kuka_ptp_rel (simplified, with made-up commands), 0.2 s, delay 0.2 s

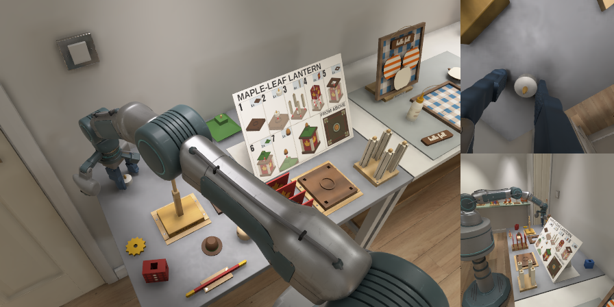R joints -9 78 44 0 57 -21, 768 116 13, 0 0 -100, -50 87 0, 54. Torso joints 262. Base. Camera 39 240 852, 54 -41 -73, -61 -79 -1

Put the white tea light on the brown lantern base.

PTP_REL {A1 -0.02, A2 0.05, A3 0.01, A4 -0.03, A5 0.02, A6 0.03}
GRIP(32.0)
